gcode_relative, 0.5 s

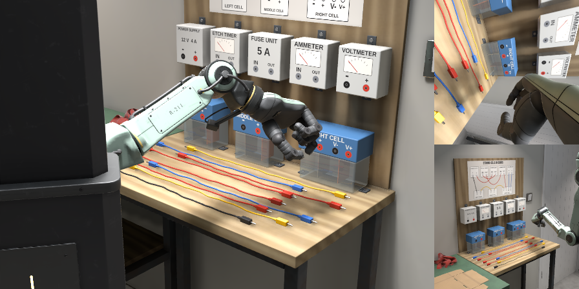R 205 -542 153, -55 -46 -70, 61 -79 3, 8, tips 22 37 129, 24 76 130, 8 52 90, -13 48 80. Base. Camera -921 -120 592, 93 -18 -33, -19 -98 0

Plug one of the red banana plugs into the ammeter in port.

G91 G1 X-0.6 Y-0.3 Z-0.1 A0.0 B0.0 C0.0 S8.2
M100 (base) 28.0 1.1 5.0
